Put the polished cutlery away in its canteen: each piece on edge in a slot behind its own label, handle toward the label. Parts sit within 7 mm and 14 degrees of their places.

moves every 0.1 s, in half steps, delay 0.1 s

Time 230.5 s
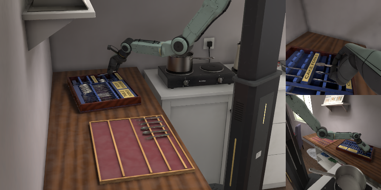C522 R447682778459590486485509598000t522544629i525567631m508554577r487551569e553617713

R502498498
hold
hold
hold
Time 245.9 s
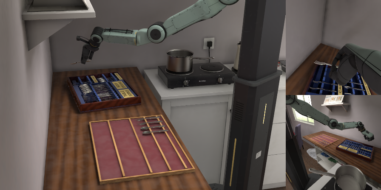C522 R410662764464593499484495599000t523545628i525568631m508553578r487551569e521602710

R500538500e500540500
R500538500e500540500
R500538500e500540500
R500540500t501502500e500542500
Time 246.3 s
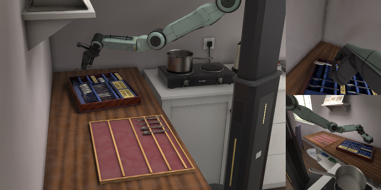C522 R410671764464593499484495599000t523545628i525568631m508553578r487551569e521611710

R500540500e500544500
R500540500e500544500
R500538500e502544500
R502530500e502544500
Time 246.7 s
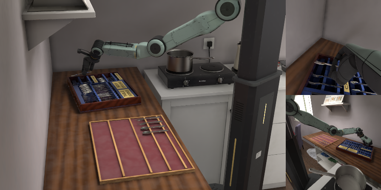C522 R409680764464593499484495599000t524545628i525568631m508553578r487551569e521621710

R502518500e502530500
hold
hold
hold
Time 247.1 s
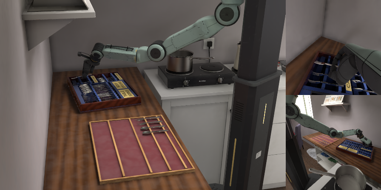C522 R410682764464593499484495599000t524545628i525568631m508553578r487551569e521625710

hold
R500512500
R500522500
R500526500
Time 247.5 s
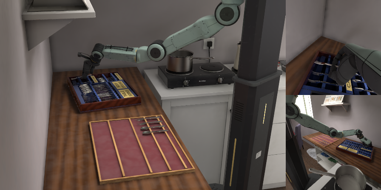C522 R410684764465593499484495599000t524545628i525568631m508553578r487551569e521624710

R500524500500500502500t500501500
R502520500i500499499
R502512500t500499500i500501500
R500504500
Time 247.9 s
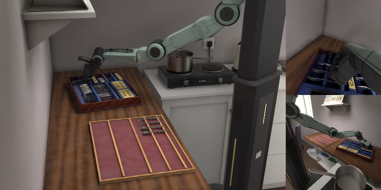C522 R410689764464593499484495599000t524545628i525568631m508553578r487551569e520624711

Rt500498500i500501500
R500502502i500501500
R498500504t500497500i500503500
Rt500498500i500503500m500500502r500499502
